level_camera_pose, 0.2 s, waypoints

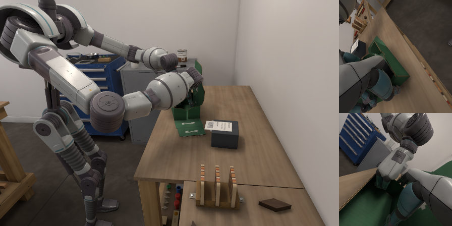R 91 490 1135, 16 95 28, -11 -27 96, 119, tips 22 -14 152, 29 139 150, 5 137 152. L 30 529 1197, 28 90 33, -6 -33 94, 0, tips 23 -46 152, 25 -71 153, 9 -57 78. Base. Camera 559, -3 45 89, 100 6 0
R523622534516595528489473596119t500500500i500500500m500500500 L508632549528590533494467594000t500500500i500500500m500500500 B500500500

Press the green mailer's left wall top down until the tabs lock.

R523627533515596522489479597117i502484506m501490503 L508633549528590533494467594000t505470487i505526488m500501501
